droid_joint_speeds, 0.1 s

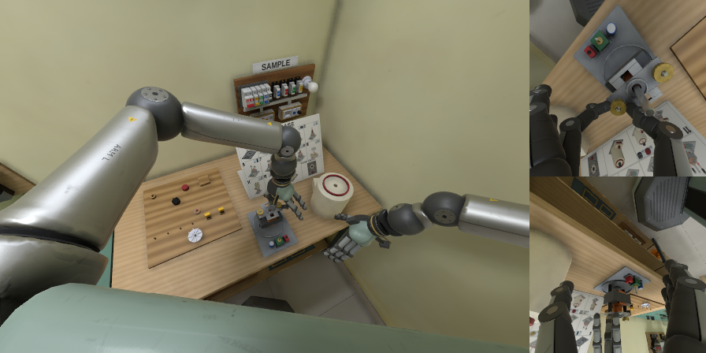R joints 92 69 -125 125 -36 -4 -29, 400 -207 947, 11 46 -88, -97 25 1, 126, tips 0 -76 145, 23 74 147, 0 74 147, -23 74 146. L joints 92 8 -111 90 -69 2 65, 494 -4 958, 0 0 -100, 29 96 0, 19, tips 0 20 144, 23 -94 136, 0 -16 146, -23 -94 136. Torso joints 853. Base. Head 7 51. Camera 131 7 1573, 62 7 -78, 11 -99 0

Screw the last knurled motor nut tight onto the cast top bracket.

[0.00, 0.00, 0.00, 0.00, 0.00, 0.00, 0.00, 0.00, 0.000, 0.000, 0.000, 0.000, 0.000, 0.000, 0.000, 0.000, 0.000, 0.000, 0.000, 0.000, 0.15, -0.06, -0.21, 0.04, 0.22, 0.14, -1.66, 0.97, 0.000, 0.000, 0.000, 0.000, 0.036, 0.016, 0.000, 0.010, -0.002, 0.000, 0.038, 0.009, 0.000, 0.000, 0.000, 0.00, 0.00, 0.00]
